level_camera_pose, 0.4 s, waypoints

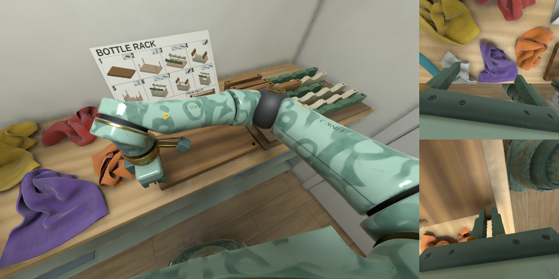R -139 374 156, -1 100 0, 39 0 -92, 10. L -515 175 169, 0 100 0, 98 0 20, 110. Base. Camera 444, 0 80 61, 100 0 0
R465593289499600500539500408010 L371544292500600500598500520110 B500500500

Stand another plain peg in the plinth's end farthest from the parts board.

R465594289500600500539500408026
